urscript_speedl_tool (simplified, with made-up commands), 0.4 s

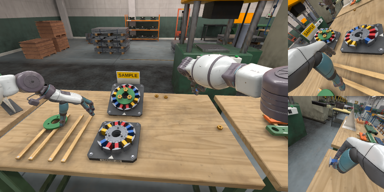R 359 449 784, 3 94 35, 100 -1 -8, 0, tips 21 43 152, 25 71 154, 9 55 80. L -330 443 506, 1 100 0, -81 1 -59, 119, tips 21 14 152, 30 -128 154, 5 -130 154. Base. Head 4 32. Camera 519, 0 53 85, 100 0 0

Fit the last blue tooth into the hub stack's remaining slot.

right: speedl(in_tool([-0.136, -0.198, -0.066, 0.22, -0.01, -0.60]), a=5)
right: rq_move(255)
right: set_thumb([0.003, 0.001, 0.000])
right: set_index([0.000, 0.000, 0.000])
right: set_middle([0.000, 0.002, -0.002])
left: speedl(in_tool([0.000, 0.000, 0.000, 0.00, 0.00, 0.00]), a=5)
left: rq_move(0)
left: set_thumb([0.000, 0.000, 0.000])
left: set_index([0.000, 0.000, 0.000])
left: set_middle([0.000, 0.000, 0.000])
set_base([0.000, 0.000, 0.000])
set_head([0.00, 0.00])
